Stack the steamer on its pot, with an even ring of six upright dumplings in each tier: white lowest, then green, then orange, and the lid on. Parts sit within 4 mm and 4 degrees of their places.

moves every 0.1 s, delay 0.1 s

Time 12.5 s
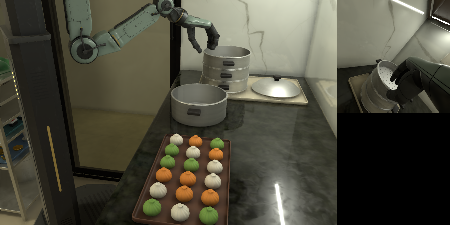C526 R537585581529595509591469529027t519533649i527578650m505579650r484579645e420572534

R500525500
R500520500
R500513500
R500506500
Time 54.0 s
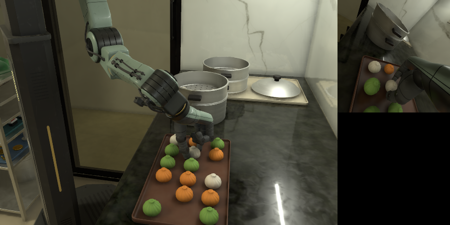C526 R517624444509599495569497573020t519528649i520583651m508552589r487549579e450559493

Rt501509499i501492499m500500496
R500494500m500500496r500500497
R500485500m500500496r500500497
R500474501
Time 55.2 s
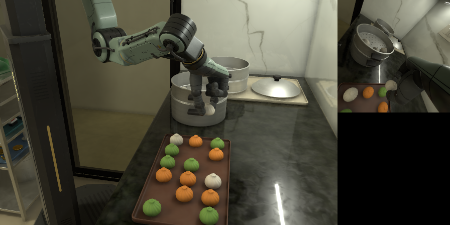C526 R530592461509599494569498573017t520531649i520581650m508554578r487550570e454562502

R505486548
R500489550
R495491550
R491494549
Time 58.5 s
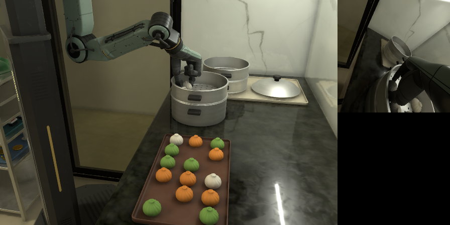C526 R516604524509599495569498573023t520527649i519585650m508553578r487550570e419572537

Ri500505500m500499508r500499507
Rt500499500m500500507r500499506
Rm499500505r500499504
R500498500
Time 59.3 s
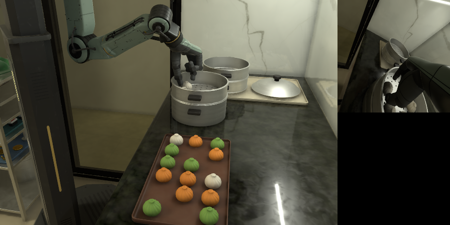C526 R516594523509599495569497573029t520523649i520590650m508552589r487548579e423572535

R508473468500503500500
R508485454500504501500
R506492447500504501500
R502495447500505500500
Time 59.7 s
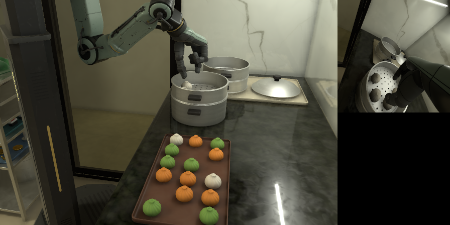C526 R519585505509599495572497569029t520523649i520590650m508552589r487548580e435571527

R498499447500506500500
R494503448499506501500
R489509449499506501500
R485514452499506500500
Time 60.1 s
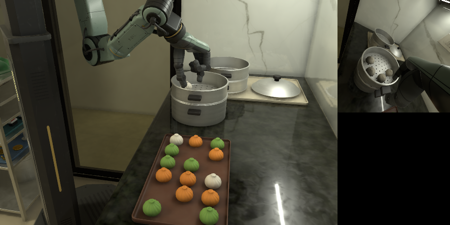C526 R517587482508599495578497562029t520523649i520590650m508552589r487548580e439570518

R482522456499506500500
R480530462499505501500
R481538471499505501500
R484543480498505500500
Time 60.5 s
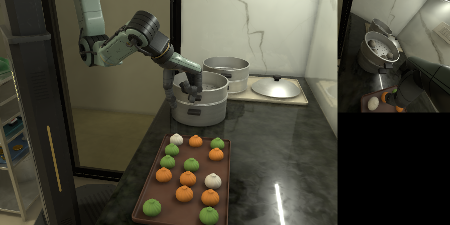C526 R509599465508600494583497556029t520523649i520590650m508552589r487548580e437569515

R489542489498504500500
R495535496
R498521500499501500500
hold
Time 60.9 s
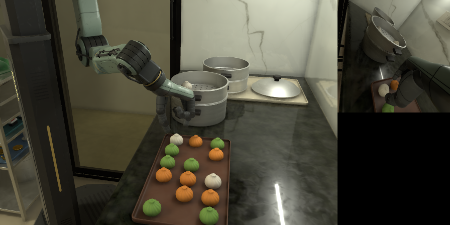C526 R505614461508599493585497552029t520523649i520590650m508552589r487548580e434570518

hold
R500500500
R500502500
R500512500
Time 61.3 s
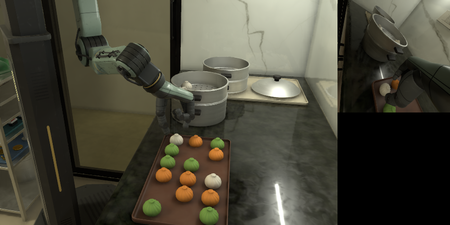C526 R505614461508599493585497552029t520523649i520590650m508552589r487548580e434570518

R500522500
R500522501
R500516500
R500508500
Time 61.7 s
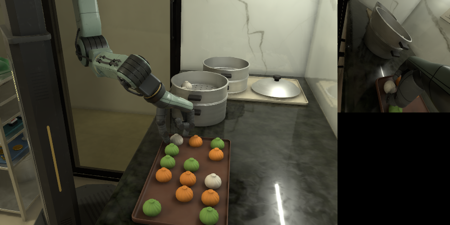C526 R506623461508599493585497552029t520523649i520590650m508552589r487548580e434570519

hold
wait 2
Rt500503500i500495500
Rt500507500i500492500
Rt500510500i501489500
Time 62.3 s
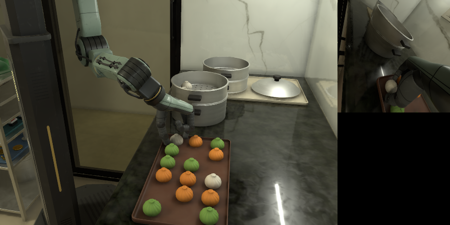C526 R506623461508599493585497552027t520524649i520588650m508552589r487548580e433570519

Rt500511500i501489500
Rt500500499i500497499
Rt500503499i500494498m500500498r500500498
R500501500t501505498i501493497m500500496r500500496
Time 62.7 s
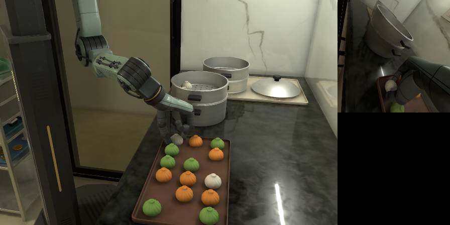C526 R506623461508599493585497552020t519528649i520582651m508552589r487548580e433570519

Rt501508499i501493499
R500496500m500500496r500500496
R500490500m500500496r500500497
R500481500500501501500m500500496r500500497
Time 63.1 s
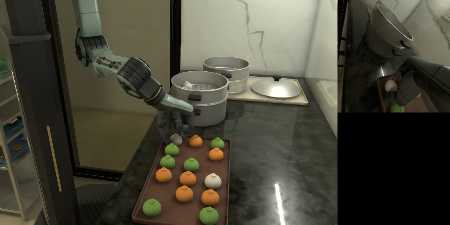C526 R506622461508599493585497552019t520529649i520581650m508552584r487548575e433570519

R500471501500502501500m500500496r500501497
R502462504500504500500
R504456510500507500500m500501497r500501498
R507456518500510500500r500501498
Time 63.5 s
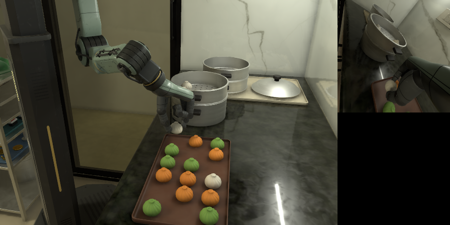C526 R506608462507599492588498548018t520529649i520580650m508552580r487549571e433571520

R510461527501512500500
R513467535501513500500
R515474540501514500500
R516480542500514500500
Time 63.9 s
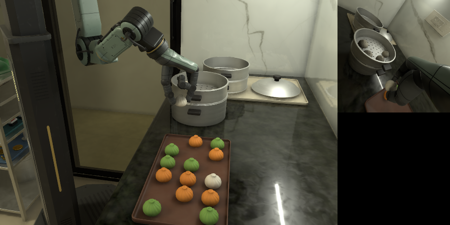C526 R511592475505599491595498530018t520530649i520580650m508553578r487550570e430572527

R516485543500514499500t501507499i501493499r500501499
R515489542501514499500
R514493540501513499500
R514496538500511499500
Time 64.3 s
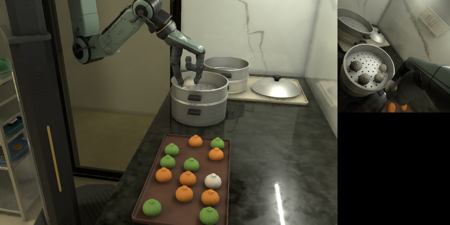C526 R517585494502599490600498508017t520530649i521580651m508553578r487551569e424572535

R514498537500511499500
R514500537501511499500
R514501538501510499500
R514504538500509500500
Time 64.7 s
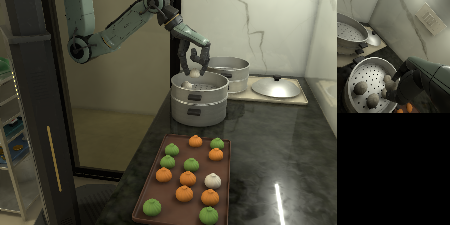C526 R524585511501599489600498491017t520530649i521579651m508553578r487551569e422572536

R514506537500508500500
R513508533501507499500
R510510527501506499500
R505507515
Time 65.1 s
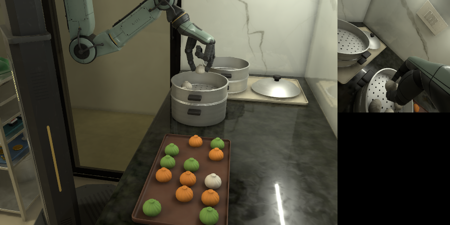C526 R529588527500599489598498479017t520531649i521579651m508553578r487551569e423572535

hold
hold
hold
R500510500
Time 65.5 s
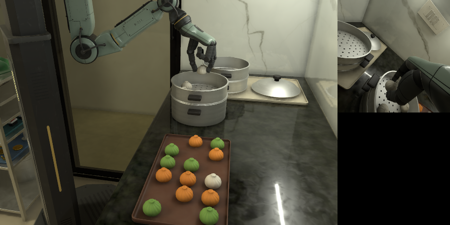C526 R530589529500599490597497477017t520531649i521579651m508553578r487551569e423572535

R500521500
R500526499
R501525499
R500520500
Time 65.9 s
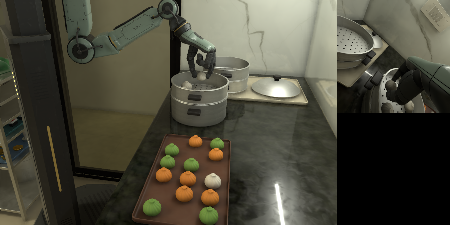C526 R530598529500599490597498477016t520531649i521579651m508553578r487551569e419572535

R500513500
R500507500
hold
hold
